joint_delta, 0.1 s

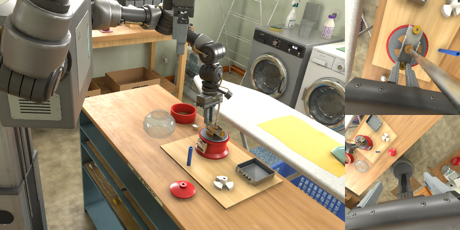R joints 161 9 -124 113 -40 56 -161, 379 -77 579, 0 0 -100, 0 -100 0, 110. L joints 83 37 -107 79 -61 -1 80, 584 310 132, 7 -9 -99, -80 -60 -1, 16. Torso joints 868. Base. Camera 283 -896 828, 11 87 -49, 99 -7 8

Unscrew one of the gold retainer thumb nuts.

R502500500498499503498500 L486504534520474450784496 T498 B500500500
